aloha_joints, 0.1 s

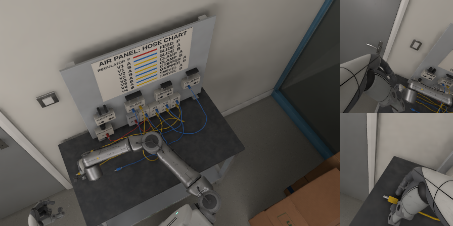R joints 96 21 -87 70 -117 62 -77, 708 138 11, 7 32 -94, 96 -29 -2, 12, tips 16 30 122, 18 71 123, 7 47 80, -11 43 71. L joints 99 110 -61 108 -53 60 -115, 463 279 448, 15 -80 -59, -97 -24 8, 13, tips 16 -30 122, 18 -72 123, 7 -47 80, -11 -43 71. Torso joints 526. Base. Camera 10 137 1598, 36 -35 -87, -66 -75 2
[1.733, 1.921, -1.066, 1.893, -0.924, 1.049, -2.012, 0.13, 0.016, -0.030, 0.122, 0.018, -0.072, 0.123, 0.007, -0.047, 0.080, -0.011, -0.043, 0.071, 1.676, 0.368, -1.513, 1.230, -2.048, 1.086, -1.340, 0.12, 0.016, 0.030, 0.122, 0.018, 0.071, 0.123, 0.007, 0.047, 0.080, -0.011, 0.043, 0.071, 0.526, 0.000, 0.000, 0.000]

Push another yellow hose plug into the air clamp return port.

[1.733, 1.921, -1.066, 1.893, -0.924, 1.048, -2.012, 0.13, 0.017, -0.030, 0.123, 0.018, -0.072, 0.123, 0.007, -0.047, 0.079, -0.011, -0.044, 0.070, 1.668, 0.354, -1.519, 1.218, -2.059, 1.078, -1.333, 0.12, 0.017, 0.030, 0.122, 0.018, 0.072, 0.124, 0.007, 0.047, 0.080, -0.011, 0.043, 0.071, 0.526, 0.000, 0.000, 0.000]
